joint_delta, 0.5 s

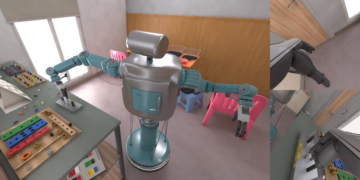R joints 91 112 -102 66 152 -91 -115, 229 -614 62, 14 21 -97, 51 83 25, 0, tips 21 44 80, 17 48 125, 6 44 74. L joints -42 19 88 124 90 -88 -37, 145 540 51, 0 0 -100, -100 0 0, 96, tips 15 12 123, 21 -106 124, 4 -106 125. Torso joints 218. Base. Camera 832 165 676, -78 -28 -56, -33 94 -1

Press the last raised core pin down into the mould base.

R541483446470498499479500t500500501i500500500m500500500 L499499502506500500504500 B500500500
